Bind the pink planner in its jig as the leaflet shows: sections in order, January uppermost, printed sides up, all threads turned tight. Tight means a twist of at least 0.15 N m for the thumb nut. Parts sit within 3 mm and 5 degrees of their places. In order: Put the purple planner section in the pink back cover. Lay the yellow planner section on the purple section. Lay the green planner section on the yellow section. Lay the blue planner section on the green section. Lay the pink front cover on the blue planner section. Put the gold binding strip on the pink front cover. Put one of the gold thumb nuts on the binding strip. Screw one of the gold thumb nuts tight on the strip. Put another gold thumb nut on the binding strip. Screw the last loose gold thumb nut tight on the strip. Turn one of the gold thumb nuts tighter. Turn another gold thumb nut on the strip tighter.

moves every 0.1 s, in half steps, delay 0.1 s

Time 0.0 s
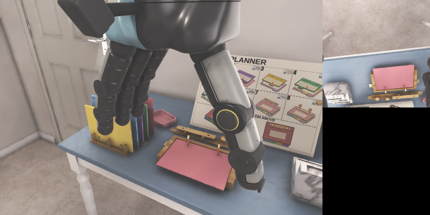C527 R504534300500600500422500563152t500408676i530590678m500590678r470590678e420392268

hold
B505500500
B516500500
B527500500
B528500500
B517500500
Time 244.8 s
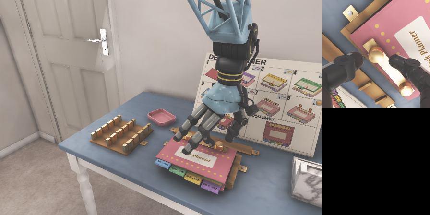C527 R543589374499600500406499466037t500469676i530625657m500529678r470624657e482461297

R500506500
hold
hold
hold
R498500498t500502500m500498500
R496500497t500506500m500494500
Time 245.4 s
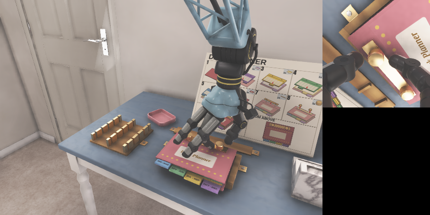C527 R543591374500600500406500465037t500469676i530625657m500529678r470624657e483462297

Rt500509500m500491500
Rt500501500m500499500
R500500500500502500500t500506498i500498502m500490497r500497502
Rt500514495i500494505m500479492r500493506
Rt500523491i500493506m500467485r500493506
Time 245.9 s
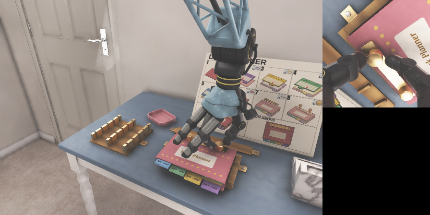C527 R543591374500600500406500466025t500474675i530625657m500523677r470624658e483461297

R500500500500504500500t500523491i500492506m500469485r500492506
R500500502500514500500t500524490i500492506m500469484r500492506
R499504504500530500500t500521491i500492506m500473487r500492506
R501510504500558500500t500512495i500492505m500476488r500492505e489480539
R501510506500582502500t500512495i500492505m500474487r500492505e485474550
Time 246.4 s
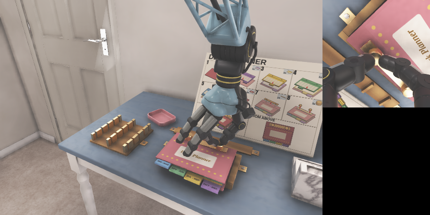C527 R543590374500600500404500472004t500486671i530615665m500513675r470614666e482460298

R501510506500594502500i500492505r500492505e485478548
R503512507500598500500i500492505m500476488r500492505e489486541
R503512505500598500500t500511496i500492505m500477489r500492504
R503512505500600500500t500510496i500494503
R503512505500600502500m500478489r500496502
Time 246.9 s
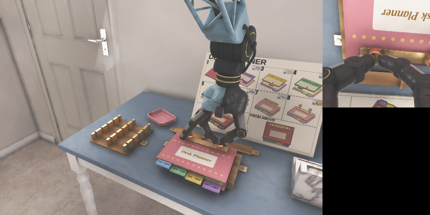C527 R543590375500600500411500545004t500486671i530603673m500514675r470602673e478453308

R503512505500602502500m500478490r500496502
R503512505498602500500t500509496i500496502m500479490
R504512503498602500500t500509497i500496502m500480491
R504512501500600500500t500508497m500481491r500499500
R502512500500602500500
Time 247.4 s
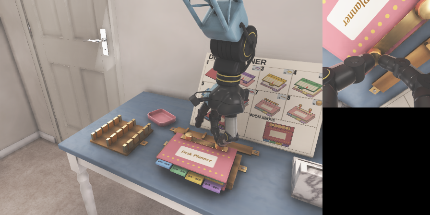C527 R543590376500600499488500599004t500486672i530597675m500513675r470595676e474449319

R502512498500604500500m500482492
R502512498500606500500i500499500e485498538
R500512498500606500500t500508497m500483492e483498538
R500514498500602500500e483500540
R498514498498568500500e489502528
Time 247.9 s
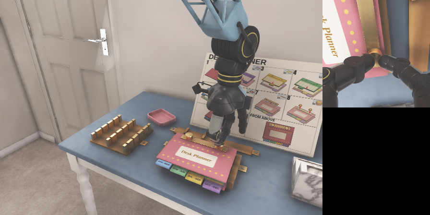C527 R544590376499600500565500576004t500486672i530595677m500513675r470594676e469447328

R498512498498530500500
hold
hold
Rt500507497
Rt500503499i500507497m500489495r500507497
R496514497500500500500t500493502i500519490m500502500r500517491
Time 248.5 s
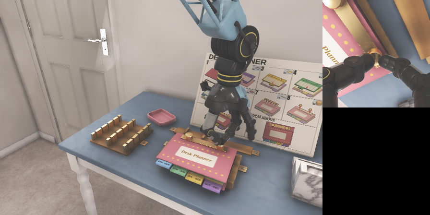C527 R544590376500600500589500546005t500485672i530594676m500513675r470594676e468446332

R496514497500498500500t500486504i500520488m500513503r500523487
R498514498500492500500t500484504i500517489m500515503r500517489
R498512498500480502500t500481505i500513490m500517504r500514489
R500508500500448500500t500484504i500511491m500508502r500506495
R500500500500416500500t500494501m500502500r500511490
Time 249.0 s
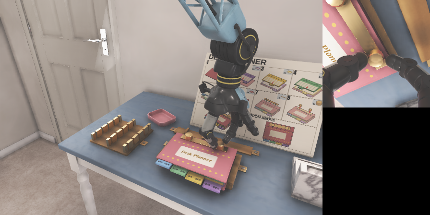C527 R544591375500600500587500550026t500475674i530615665m500524677r470616664e468447331

R498498502500400500500t500501500m500499500r500510492
R500500500500398500500r500505496
R500500500500398500500r500503497
R498500500500396500500
R500500500500416500500
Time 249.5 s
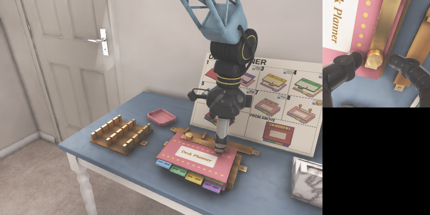C527 R544592376500600499518501598037t500468676i530624657m500529678r470624657e473449322

R500500498502454500500
hold
R500500500500500500500
hold
hold
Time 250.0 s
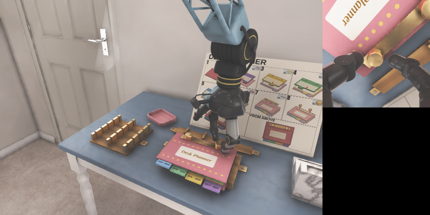C527 R544591375500600500479500598036t500469676i530624657m500528678r470625656e475450317

hold
hold
R500502500
hold
hold
hold
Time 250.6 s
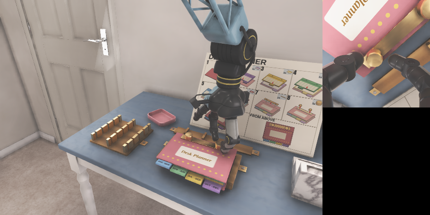C527 R544592376500600500479500598036t500469676i530624657m500528678r470625656e475450318

R498502498t500504500m500496500
R498504498t500508500m500493500
R498502498500502500500t500511500m500490500
R498500500t500503499m500496499r500499501
Rt500510496i500496504m500485494r500495504
Rt500518492i500493506m500473487r500493506
